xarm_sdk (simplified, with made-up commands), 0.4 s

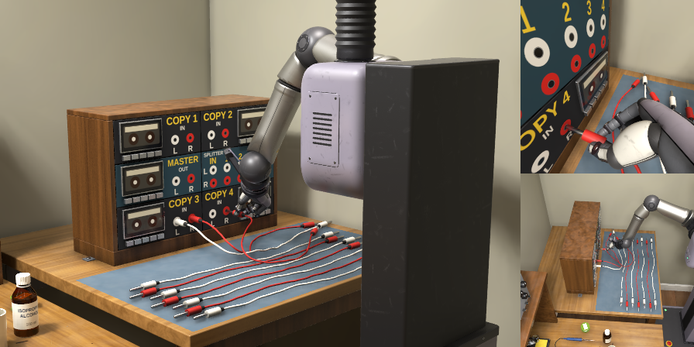R 585 -230 874, 68 14 -72, -2 -98 -21, 3, tips 14 28 104, 13 49 106, 6 38 53, -9 36 47. Base. Camera -802 1023 1334, 71 -68 -19, -69 -72 0
arm.set_servo_cartesian([585.1, -229.6, 874.4, -164.2, -41.2, -11.6])
arm.set_gripper_position(34)
arm.move_thumb(14.0, 27.7, 104.3)
arm.move_index(13.1, 49.4, 105.5)
arm.move_middle(5.6, 37.8, 52.9)
arm.move_ring(-8.8, 36.4, 46.8)
base.move(0.0, 0.0, 0.0)

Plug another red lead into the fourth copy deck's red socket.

arm.set_servo_cartesian([607.9, -229.7, 874.3, -164.1, -41.2, -11.7])
arm.set_gripper_position(0)
arm.move_thumb(15.0, 37.7, 101.4)
arm.move_index(14.7, 39.3, 102.5)
arm.move_middle(5.5, 37.5, 53.1)
arm.move_ring(-8.7, 35.9, 47.0)
base.move(0.2, 0.0, 0.0)
